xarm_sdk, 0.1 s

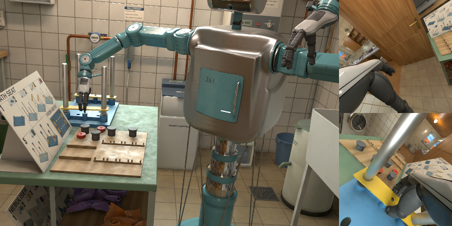R 327 -600 87, 2 -1 -100, 76 65 1, 38, tips 15 19 124, 21 72 126, 4 73 125. L 355 360 474, 1 0 -100, -97 26 -1, 96, tips 15 12 123, 21 -106 124, 4 -106 125. Base. Camera 1266 641 610, -75 -58 -33, -63 77 8
right.set_servo_cartesian([327.4, -599.8, 86.8, 179.7, 1.3, 130.4])
right.set_gripper_position(338)
right.move_thumb(14.9, 19.0, 124.5)
right.move_index(21.4, 71.8, 125.5)
right.move_middle(4.1, 72.7, 125.2)
left.set_servo_cartesian([354.5, 360.1, 474.2, -179.7, 0.0, -104.9])
left.set_gripper_position(850)
left.move_thumb(15.2, 12.0, 123.1)
left.move_index(21.2, -105.7, 124.2)
left.move_middle(4.1, -106.2, 125.3)
base.move(0.0, 0.0, 0.0)

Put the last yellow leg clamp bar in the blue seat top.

right.set_servo_cartesian([327.2, -600.0, 77.2, 179.8, 1.3, 130.5])
right.set_gripper_position(208)
right.move_thumb(16.0, 25.8, 123.6)
right.move_index(21.1, 67.3, 125.0)
right.move_middle(4.1, 70.8, 124.7)
left.set_servo_cartesian([354.4, 360.2, 474.2, -179.7, 0.0, -105.0])
